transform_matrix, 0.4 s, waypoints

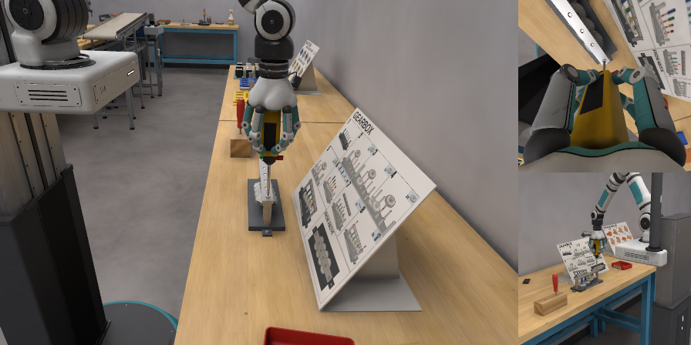R 521 -66 1082, 2 2 -100, 2 -100 -2, 39, tips 0 -27 147, 24 -4 145, 7 26 143, -20 22 145, -26 -11 147. Base. Camera 481 -791 1372, 2 90 -44, 100 -1 3
matrix: 1.000 0.023 0.016 0.521 0.023 -0.999 0.022 -0.066 0.016 -0.022 -1.000 1.082; gripper: 0.039; thumb: 0.000 -0.027 0.147; index: 0.024 -0.004 0.145; middle: 0.007 0.026 0.143; ring: -0.020 0.022 0.145; little: -0.026 -0.011 0.147
base: 0.000 0.000 0.000

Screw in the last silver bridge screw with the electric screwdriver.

matrix: 1.000 0.023 0.015 0.520 0.022 -0.999 0.022 -0.066 0.015 -0.022 -1.000 1.076; gripper: 0.024; thumb: 0.000 0.005 0.128; index: -0.010 0.006 0.119; middle: 0.001 -0.006 0.124; ring: -0.002 -0.008 0.123; little: 0.013 0.000 0.118
